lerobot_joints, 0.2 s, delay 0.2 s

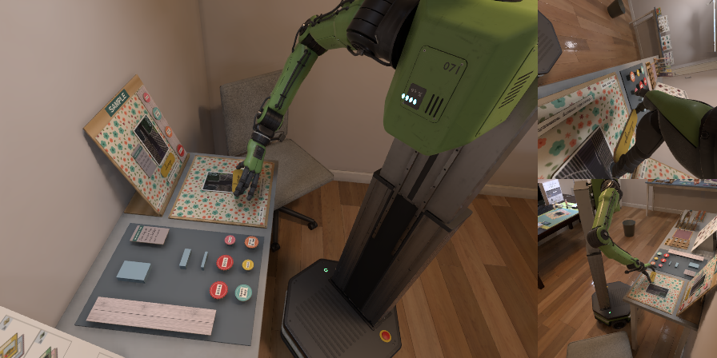R joints -54 59 101 6 -10, 261 -407 73, 49 -33 -80, 49 87 -6, 96, tips 10 -6 123, 27 143 97, 4 115 125, -15 134 108. Torso joints 855. Base. Camera 617 210 761, -44 -57 -69, -82 58 4
{"j1.pos": -53.9, "j2.pos": 59.2, "j3.pos": 101.4, "j4.pos": 6.0, "j5.pos": -10.2, "grip.pos": 100, "thumb_x.pos": 10.1, "thumb_y.pos": -5.7, "thumb_z.pos": 122.8, "index_x.pos": 26.8, "index_y.pos": 143.1, "index_z.pos": 97.2, "middle_x.pos": 4.3, "middle_y.pos": 115.3, "middle_z.pos": 125.4, "ring_x.pos": -15.4, "ring_y.pos": 133.7, "ring_z.pos": 108.3, "t1.pos": 854.9, "forward.pos": 0.0, "left.pos": 0.0, "turn_left.pos": 0.0}

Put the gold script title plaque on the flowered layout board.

{"j1.pos": -55.3, "j2.pos": 51.2, "j3.pos": 94.7, "j4.pos": 13.1, "j5.pos": -16.8, "grip.pos": 100, "thumb_x.pos": 10.5, "thumb_y.pos": -1.3, "thumb_z.pos": 124.3, "index_x.pos": 26.9, "index_y.pos": 144.0, "index_z.pos": 96.4, "middle_x.pos": 4.5, "middle_y.pos": 110.1, "middle_z.pos": 126.8, "ring_x.pos": -15.4, "ring_y.pos": 133.7, "ring_z.pos": 108.4, "t1.pos": 854.9, "forward.pos": 0.0, "left.pos": 0.0, "turn_left.pos": 0.0}
